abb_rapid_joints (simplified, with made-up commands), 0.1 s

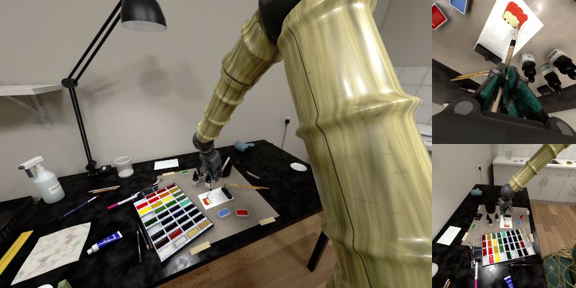R joints 150 1 8 110 -40 -39 97, 734 -234 103, 18 -31 -94, 87 49 0, 10. Torso joints 429. Base. Camera 137 -30 561, 86 -29 -42, -32 -95 0
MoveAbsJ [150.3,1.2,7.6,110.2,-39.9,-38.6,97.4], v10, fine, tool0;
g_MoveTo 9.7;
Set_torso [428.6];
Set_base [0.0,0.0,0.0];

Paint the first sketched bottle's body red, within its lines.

MoveAbsJ [150.2,1.0,8.8,109.7,-39.9,-39.5,98.2], v80, fine, tool0;
g_MoveTo 0.1;
Set_base [0.1,0.0,0.0];
